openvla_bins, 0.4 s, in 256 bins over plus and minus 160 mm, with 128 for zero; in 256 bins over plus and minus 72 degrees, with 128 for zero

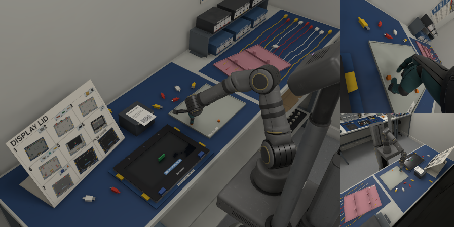R 101 28 1638, 0 73 68, 18 -67 72, 10, tips 15 24 91, 14 55 91, 6 37 62. Base. Camera 1169, 0 -73 -68

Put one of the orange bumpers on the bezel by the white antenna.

126 139 137 128 128 128 30 128 128 128 128 128 128 128 128 128 128 128 128
